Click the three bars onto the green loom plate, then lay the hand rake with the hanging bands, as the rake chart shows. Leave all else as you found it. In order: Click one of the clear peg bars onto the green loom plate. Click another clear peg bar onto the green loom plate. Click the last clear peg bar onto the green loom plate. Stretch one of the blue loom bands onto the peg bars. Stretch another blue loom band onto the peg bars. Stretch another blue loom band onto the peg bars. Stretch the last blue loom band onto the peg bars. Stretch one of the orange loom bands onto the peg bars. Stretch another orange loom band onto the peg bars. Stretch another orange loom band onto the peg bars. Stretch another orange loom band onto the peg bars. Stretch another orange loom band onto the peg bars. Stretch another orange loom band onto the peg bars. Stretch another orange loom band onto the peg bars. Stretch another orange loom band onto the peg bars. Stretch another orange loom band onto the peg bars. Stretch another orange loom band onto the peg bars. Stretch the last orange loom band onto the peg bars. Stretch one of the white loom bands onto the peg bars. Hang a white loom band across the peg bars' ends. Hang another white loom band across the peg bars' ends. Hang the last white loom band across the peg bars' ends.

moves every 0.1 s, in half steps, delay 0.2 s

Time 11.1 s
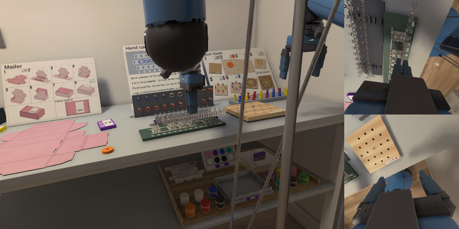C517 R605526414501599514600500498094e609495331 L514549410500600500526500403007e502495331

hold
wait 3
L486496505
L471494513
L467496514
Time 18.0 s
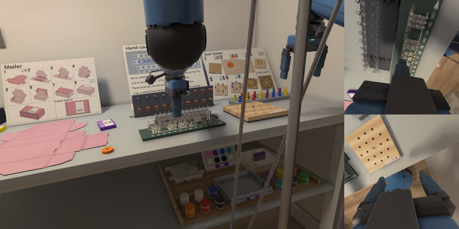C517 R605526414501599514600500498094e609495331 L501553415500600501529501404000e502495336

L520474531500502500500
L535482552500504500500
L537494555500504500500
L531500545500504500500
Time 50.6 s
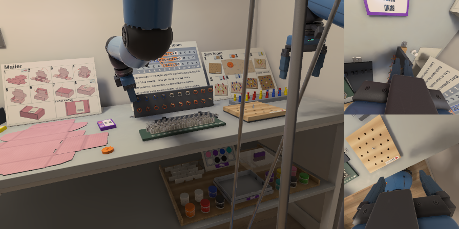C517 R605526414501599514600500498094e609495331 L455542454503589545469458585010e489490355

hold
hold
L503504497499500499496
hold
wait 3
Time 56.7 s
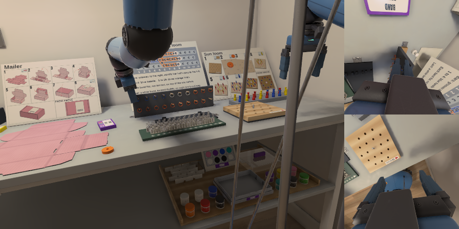C517 R605526414501599514600500498094e609495331 L456542453504589545469458585010e489490355

hold
hold
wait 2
L501494499
L502488496
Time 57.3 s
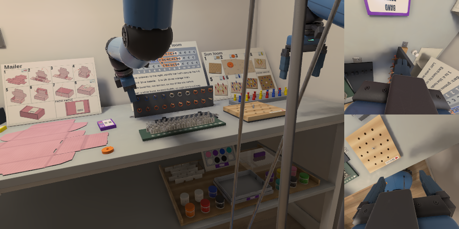C517 R605526414501599514600500498094e609495331 L455542453504589545469458585001e489490355

L505490487
L508492476
L510498469497500500500
L510504464489500500500
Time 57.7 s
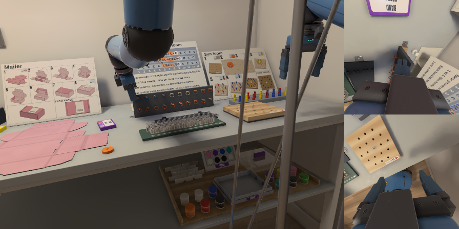C517 R605526414501599514600500498094e609495331 L456541452504589545469458585001e489490354

L510502466476498500500
L511500471463496501500
L511500476456496502500
L509500478455496504500
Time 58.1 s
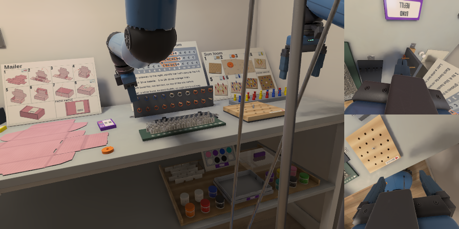C517 R605526414501599514600500498094e609495331 L458541445503594534468469590001e490491352

L509500478463496504500
L509500478474498505500
L510502475483498505500
L512502475490500507500
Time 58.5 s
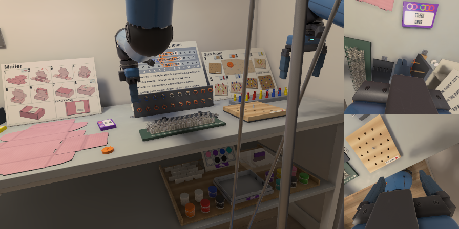C517 R605526414501599514600500498094e609495331 L460541439499600505466495594001e489488361

L512504475495500507500
L511504474497500506500
L511502474497500506500
L511502471497500506500
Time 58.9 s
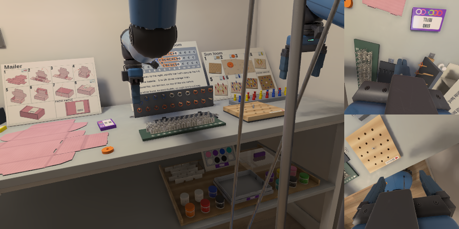C517 R605526414501599514600500498094e609495331 L462542433494600498466500594001e491489359

L510500472498500507500
L511502474498500507500
L511504471498500507500
L511504471497500506500
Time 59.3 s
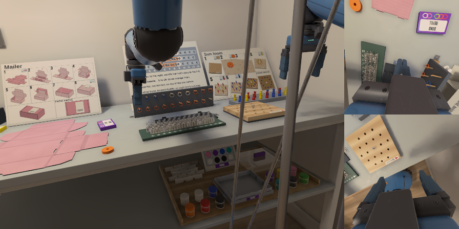C517 R605526414501599514600500498094e609495331 L464542427490599496466500594001e494491354

L511500474497500506500
L511502471497500506500
L510500472498500507500
L511502471498500507500
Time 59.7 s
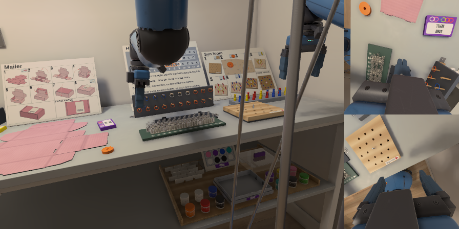C517 R605526414501599514600500498094e609495331 L467543421485599495466500594001e496493348

L513502469497500506500
L512500472498500507500
L512500472497502506500
L510502472498508504500
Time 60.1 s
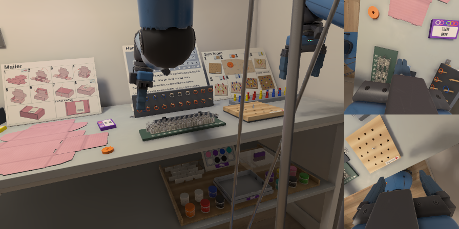C517 R605526414501599514600500498094e609495331 L468543416480598493465499594001e498494342

L508502479503520503500
L506502486506532500500
L503502492508546500500
L503502494511556500500
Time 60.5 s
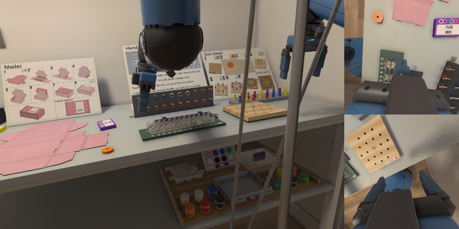C517 R605526414501599514600500498094e609495331 L471544410476597496476498597001e500495335

L505502493511562503500
L504500496514564506500
L507498496514562509500
L509498495515562513500
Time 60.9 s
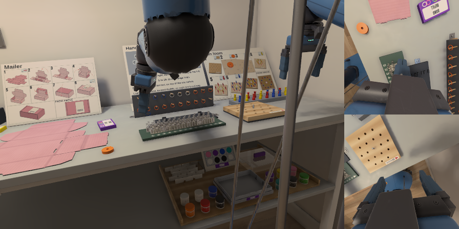C517 R605526414501599514600500498094e609495331 L472545409477596514520490598001e503495324

L507498493515562516500
L509498492513560520500
L510498493515560525500
L510498493515558525500
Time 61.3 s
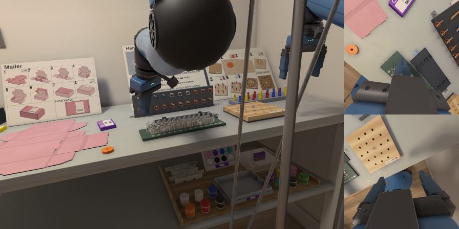C517 R605526414501599514600500498094e609495331 L473544408479591536564485576001e506494312

L510500488512550525500
L507496493512538522500
L504498496508520512500
hold
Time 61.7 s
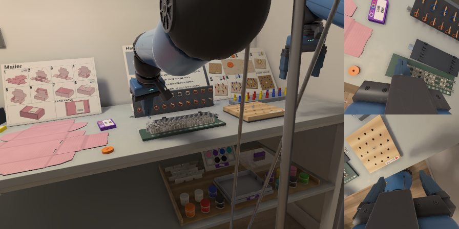C517 R605526414501599514600500498094e609495331 L475544407481583553590493543001e511491301

hold
hold
hold
hold
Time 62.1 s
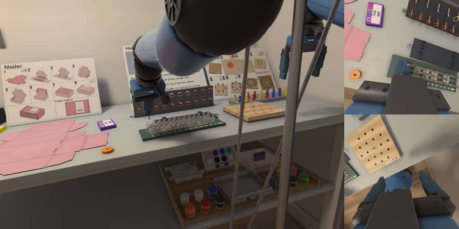C517 R605526414501599514600500498094e609495331 L475544406482581556593495538001e512490298

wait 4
L503500500 B500501500
L508500500 B500503500
L513500502 B499506500
L517500504 B498510501
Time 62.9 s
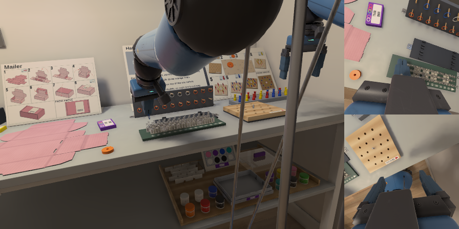C517 R605526414501599514600500498094e609495331 L476544407481581556592495538001e512490298

L521500502 B498513501
L521502502500502500500 B498514501
L522502504 B498514500
L522502504 B497517500
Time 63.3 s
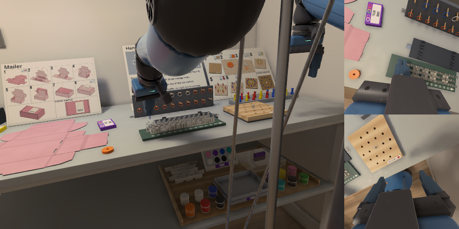C517 R602526414500599514600500498094e606495330 L476544407481581556592496538001e506490296

L513502502 B497516501
L506502500 B498513501
L499504501 B498510500
L492504500
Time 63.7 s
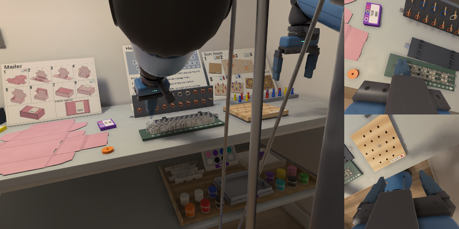C517 R598527413500599514600501498094e601495330 L478543407481581556593497537001e497489295

hold
L486502497500500497500
hold
L503500500
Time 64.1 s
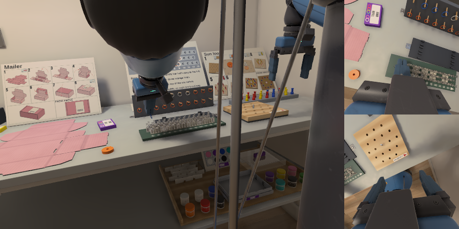C517 R595527413500599514600500498094e598495329 L477543407481581556593496537001e493490294

hold
hold
hold
hold
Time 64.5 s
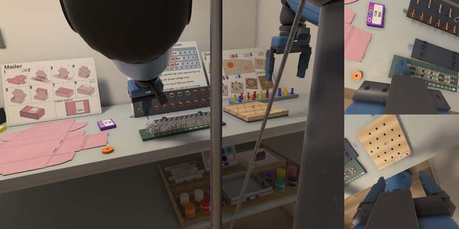C517 R593526413501599514600500498094e598495329 L475544406482581556593495537001e493490294

hold
L503504500501504504500
L501508499503510506500
L503512497503512506500
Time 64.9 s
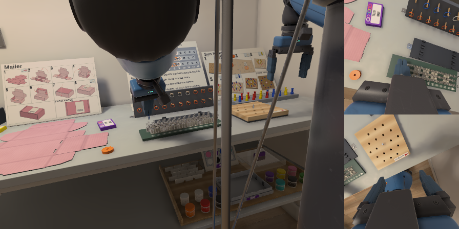C517 R594526413501599514600500498094e598495329 L476544407482581556593495537001e494490295

L503514494501510507500
L503508494500506506500
L500500500
hold
